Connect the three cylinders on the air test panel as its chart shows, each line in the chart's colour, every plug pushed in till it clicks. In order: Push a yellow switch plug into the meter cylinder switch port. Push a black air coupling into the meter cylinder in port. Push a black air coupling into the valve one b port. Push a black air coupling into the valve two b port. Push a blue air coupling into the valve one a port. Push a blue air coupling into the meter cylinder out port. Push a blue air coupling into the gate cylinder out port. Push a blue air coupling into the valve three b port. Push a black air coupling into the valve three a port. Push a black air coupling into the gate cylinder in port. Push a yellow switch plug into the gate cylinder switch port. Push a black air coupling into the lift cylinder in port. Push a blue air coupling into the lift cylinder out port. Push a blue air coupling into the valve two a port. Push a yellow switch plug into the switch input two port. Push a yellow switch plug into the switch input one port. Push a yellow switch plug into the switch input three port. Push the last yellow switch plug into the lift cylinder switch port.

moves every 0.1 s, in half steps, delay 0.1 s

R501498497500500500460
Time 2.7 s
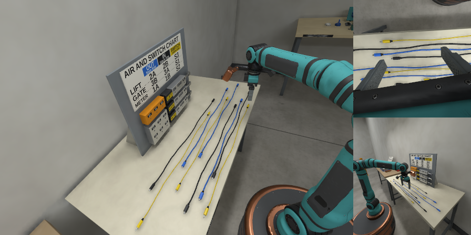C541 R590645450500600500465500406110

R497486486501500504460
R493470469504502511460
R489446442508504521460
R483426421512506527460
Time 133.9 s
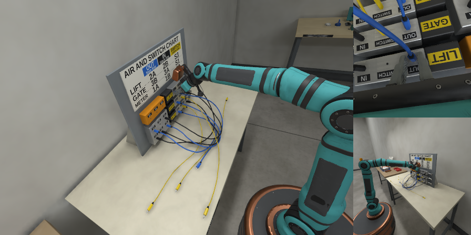C541 R485633460435566538450500414021

R536464474500498500500
R551454445500490500500
R555458415500478500500
R541488388500462500500
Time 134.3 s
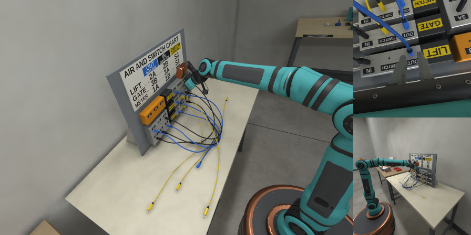C541 R492628454433566535453500412021

R518522370500450500500
R500548363500442500500
R494554359500440500500
R495556360498438500500
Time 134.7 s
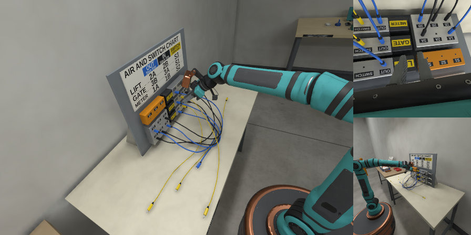C541 R495632430426566514482501402021

R496556359498438500500
R497558358498438500500
R499558358498438500500
R501556358498438500500
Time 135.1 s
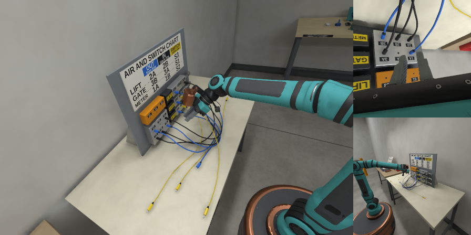C541 R495643405426565485521501402021

R501556362498438499500
R501556364498438499500
R503554370498442499500
R502544389498450499500
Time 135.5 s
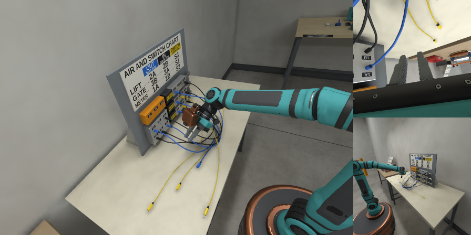C541 R495653379437566458556501417021

R504534414498462499500
R504518450498476499500
R502508477
hold
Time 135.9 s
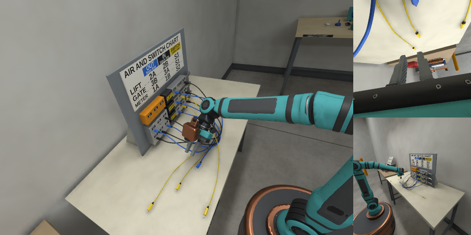C541 R495659366448566446573501431021

hold
hold
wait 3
R500500500
hold
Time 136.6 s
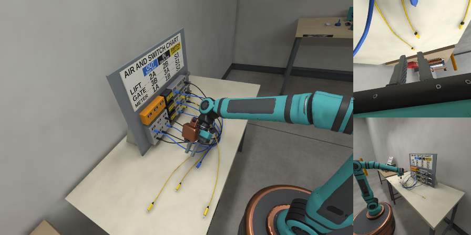C541 R495659365449566445573500432021

hold
hold
R519508509500496500500
R539522521500494500500
R561538536500490500500
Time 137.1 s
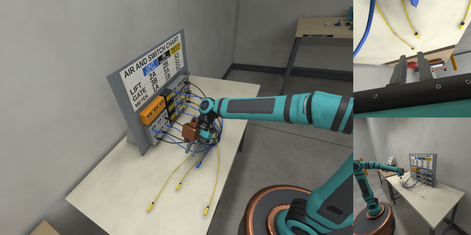C541 R496660366449566445573500432021

R571546543500488500500
R568544541500488500500
R557536533500490500500
R535520518
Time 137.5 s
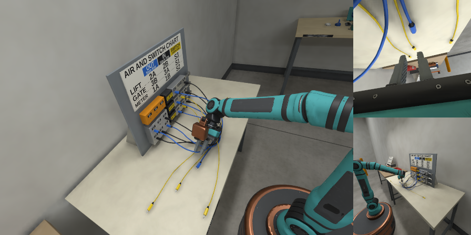C541 R507668373452565441578500437021

hold
R504500499502498499500
hold
hold
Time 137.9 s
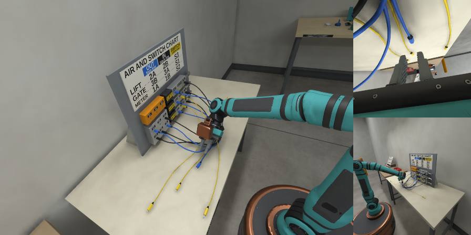C541 R512671376454565440580500439021

R488500481500500500478
R475504464
R458510441
R451518432
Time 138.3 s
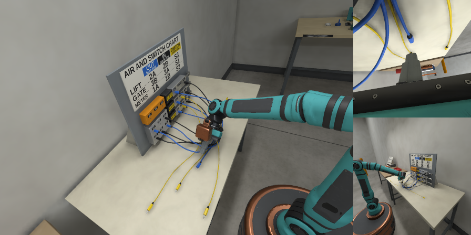C541 R509671373454566440580500440000

R454528432
R462538443
R475540464
R487536480
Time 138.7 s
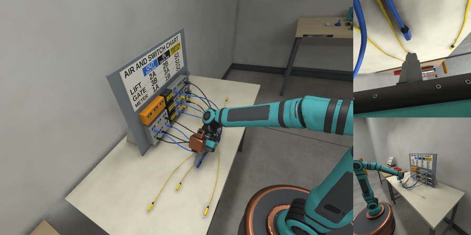C541 R501677361455566440580500440000

R496528491
R498522494
R499520496500498500500
R499518496
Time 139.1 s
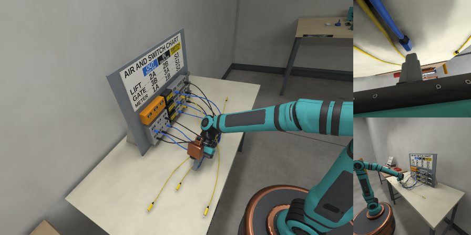C541 R499683359454566440580500440000

R500512497
R502504499500500500526
hold
hold
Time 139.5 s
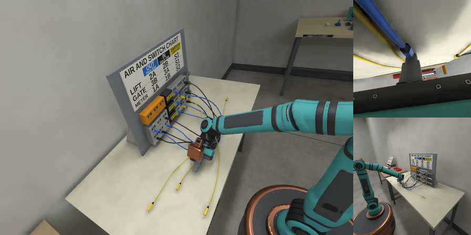C541 R499685358455566439580500440000

hold
R500498500
R507498510
R515498521
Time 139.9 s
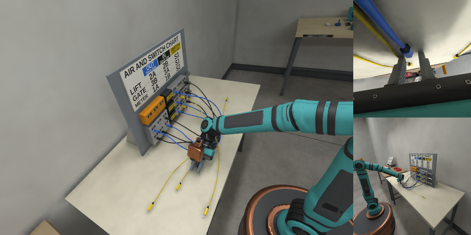C541 R499685359455566439580500440026

R523500528
R524500529
R524500529
R524500529
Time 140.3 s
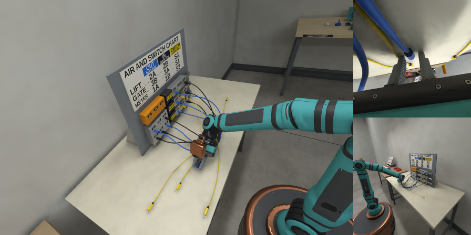C541 R502685363455565439580500440026

R517500520
R510498510
hold
R503498500500500500474
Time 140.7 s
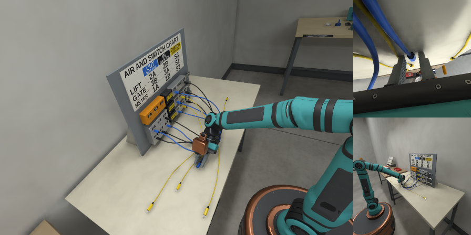C541 R505685367455566439580500440026

hold
hold
hold
R500494497
R499474498500502500500
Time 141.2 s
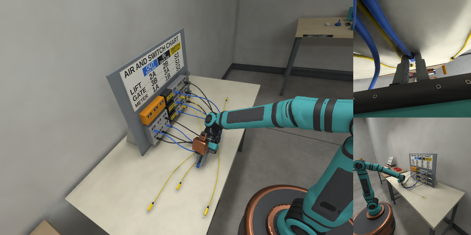C541 R505685367455566439580500440013

R495448504500506500500
R486418515500520500500
R475402529501534502500
R464406545501548502500
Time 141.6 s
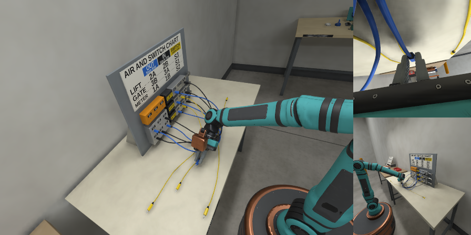C541 R504678368453566442577499437013

R457422554500556503500
R453434560499560501500
R454438560502562501500
R455444561502564501500
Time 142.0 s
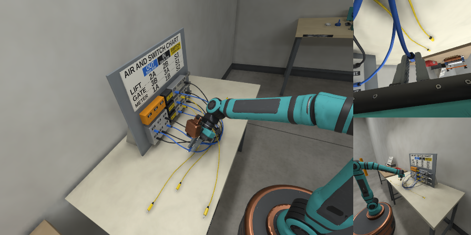C541 R496662378436566460553499415013

R456452561502564501500
R457462563501564503500
R461470564502564501500
R462480563502562500500
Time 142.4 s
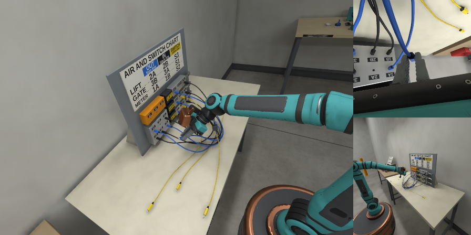C541 R488654389426566488515499401013

R463486562502562500500
R465494558502560500500
R467496553502556502500
R459506553502548501500
